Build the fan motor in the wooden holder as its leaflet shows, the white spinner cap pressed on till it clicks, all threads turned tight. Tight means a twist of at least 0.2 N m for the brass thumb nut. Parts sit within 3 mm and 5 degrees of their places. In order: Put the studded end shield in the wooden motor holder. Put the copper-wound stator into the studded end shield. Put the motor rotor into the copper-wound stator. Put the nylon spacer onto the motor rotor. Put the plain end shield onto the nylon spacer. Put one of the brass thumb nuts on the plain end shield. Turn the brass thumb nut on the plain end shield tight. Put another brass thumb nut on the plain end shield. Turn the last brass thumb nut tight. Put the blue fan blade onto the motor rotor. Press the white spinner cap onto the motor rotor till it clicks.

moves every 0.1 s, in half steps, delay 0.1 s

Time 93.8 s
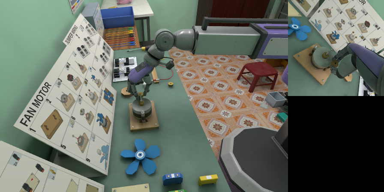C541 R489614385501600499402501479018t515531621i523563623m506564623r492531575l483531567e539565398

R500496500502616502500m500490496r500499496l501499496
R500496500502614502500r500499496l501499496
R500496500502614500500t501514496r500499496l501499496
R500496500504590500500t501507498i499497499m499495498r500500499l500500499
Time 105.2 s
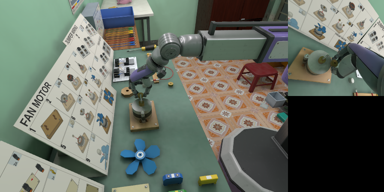C541 R489614385501600499404501529017t513531622i524563623m506562622r491530573l484531563e542565386

R498496498502606500500t504512496i499494498m500496498l501500498
R498496498504568500500t501504499i500498500m500499500r500500501l500501501
R498496498504518500500t501500500i500501500m500501500
R500496500502458500500t501500500r500501502
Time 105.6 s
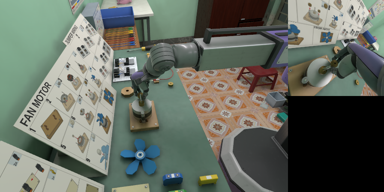C541 R489614385500600500437500578018t512530622i524563623m506562623r492529571l484531561e535565371

R500496502500414500500t502499500i500501500m500501500l500500502
R502496502498392500500i500501500l500500501
R502496502498388500500t500498500i500504500m500503500
R502496502498388502500t500495500i500505500m500506500r500500501l500500502
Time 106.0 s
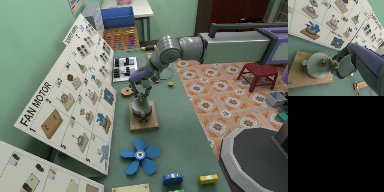C541 R489614385501600500404501529022t514528622i524565623m506565623r492530573l483531563e541565381

R500496504498386502500t501495500m500506500r500501503l500500504
R500498504498388502500t501498500m500504500l499501506
R500498504498388500500t501502500i499500500m500499500r500501503l499501506
R500498504496386500500m500498500l499500503
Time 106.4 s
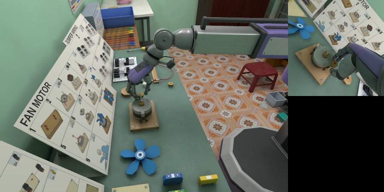C541 R489613385500600501412501452031t514524622i524570623m506570623r492531576l483532567e538565398

R500498504496392500500l500501502
R500500502496432500500l500501502
R500498502498472498500
hold
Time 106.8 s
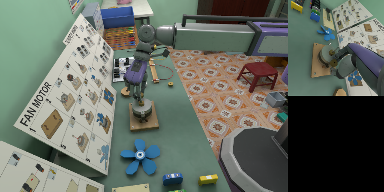C541 R489614385499600500455500411027t515526622i523569623m506568623r492532578l482532570e524565410

Rl500500501
hold
R502498500t500504500i500495500m500497500
R504500498t500506500i500493500m500495500
R504500498500524500500i500493499
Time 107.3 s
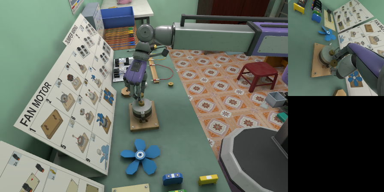C541 R489614385500600500456500410024t515528622i523567623m506567623r492532578l482532570e523565410

R504498500500566500500t500502500i500498500m500495500
R504498500500600500500t501506498i500496499m500499499
R504498500500612500500t503512496i499494499m500497498r500499496l501499497
R502498500502614502500t504517494i499491498m500494497
